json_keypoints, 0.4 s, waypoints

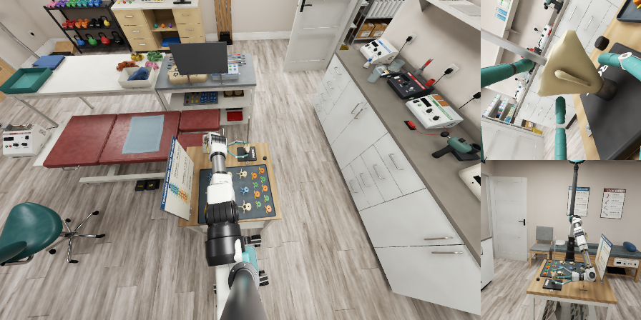R -166 -770 890, -100 2 -8, 8 -6 -100, 83, tips 0 -49 200, 55 31 200, -27 15 200. Base. Head -98 60. Camera -22 -81 1902, -7 -49 -87, -99 14 0
{"arm": {"points": [-46.5, -772.6, 899.6, -170.1, -766.6, 941.2, -162.0, -772.7, 838.8], "thumb": [0.0, -49.2, 199.9], "index": [54.7, 31.3, 199.6], "middle": [-27.4, 15.2, 199.9]}, "base": [0.0, 0.0, 0.000], "head": [-1.709, 1.041]}

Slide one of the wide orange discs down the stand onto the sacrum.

{"arm": {"points": [10.7, -771.6, 909.1, -114.1, -765.3, 946.9, -103.0, -771.7, 845.1], "index": [54.5, 31.3, 199.6], "middle": [-27.0, 15.1, 199.9]}, "base": [-0.1, 0.0, 0.000], "head": [-1.708, 1.041]}
